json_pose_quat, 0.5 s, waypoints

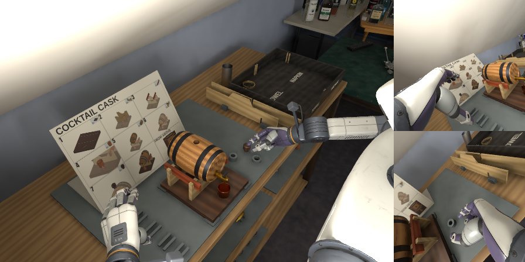R 460 -279 899, 49 74 -46, 63 -67 -39, 26, tips 15 18 125, 15 75 125, 7 43 74, -10 41 66, -22 40 59. L 477 214 1032, 34 -57 -75, -73 34 -59, 96, tips 15 12 123, 21 -106 124, 4 -106 125, -12 -106 122, -28 -104 102. Camera 118 442 1653, 48 -58 -66, -77 -63 0
{"right": {"position": [0.460, -0.279, 0.899], "rotation": [0.342, -0.827, -0.220, -0.389], "gripper": 0.026, "thumb": [0.015, 0.018, 0.125], "index": [0.015, 0.075, 0.125], "middle": [0.007, 0.043, 0.074], "ring": [-0.010, 0.041, 0.066], "little": [-0.022, 0.040, 0.059]}, "left": {"position": [0.477, 0.214, 1.032], "rotation": [0.012, -0.454, 0.818, -0.353], "gripper": 0.096, "thumb": [0.015, 0.012, 0.123], "index": [0.021, -0.106, 0.124], "middle": [0.004, -0.106, 0.125], "ring": [-0.012, -0.106, 0.122], "little": [-0.028, -0.104, 0.102]}}

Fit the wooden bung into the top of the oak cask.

{"right": {"position": [0.467, -0.335, 0.885], "rotation": [0.147, -0.851, -0.312, -0.397], "index": [0.016, 0.075, 0.126], "little": [-0.021, 0.039, 0.059]}, "left": {"rotation": [0.010, -0.455, 0.818, -0.352], "gripper": 0.095, "index": [0.022, -0.106, 0.124], "little": [-0.028, -0.104, 0.103]}}
